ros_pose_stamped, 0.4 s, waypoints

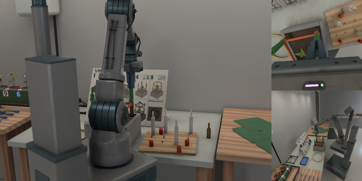R 458 295 995, 1 0 -100, 33 -94 0, 7. Base. Camera -651 -845 1367, 69 69 -24, 70 -71 -3
pose: {position: {x: 0.4575, y: 0.2946, z: 0.9955}, orientation: {x: -0.985, y: -0.170, z: -0.005, w: 0.001}}
gripper: {position: 0.0065}
base: {forward: 0.0000, left: 0.0000, turn_left: 0.000}

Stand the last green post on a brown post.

pose: {position: {x: 0.4571, y: 0.2941, z: 0.9943}, orientation: {x: -0.985, y: -0.170, z: -0.004, w: 0.002}}
gripper: {position: 0.0235}
base: {forward: -0.0002, left: 0.0000, turn_left: 0.000}
